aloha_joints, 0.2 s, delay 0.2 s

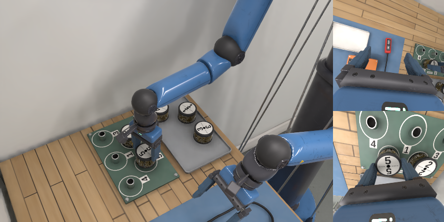R joints -8 16 74 0 -89 165, 527 -150 877, 0 0 -100, 39 -92 0, 68. L joints -6 -9 117 0 -73 -167, 502 173 998, 58 -6 -81, 9 -99 14, 94. Torso joints 817. Base. Camera 811 471 1792, -34 -59 -73, -88 47 3
[-0.098, -0.152, 2.040, 0.004, -1.269, -2.907, 1.00, -0.144, 0.273, 1.287, 0.002, -1.555, 2.881, 0.73, 0.817, 0.000, 0.000, 0.000]

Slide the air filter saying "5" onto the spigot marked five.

[-0.098, -0.153, 2.040, 0.004, -1.269, -2.907, 1.00, -0.143, 0.278, 1.247, 0.002, -1.520, 2.879, 0.64, 0.817, 0.000, 0.000, 0.000]
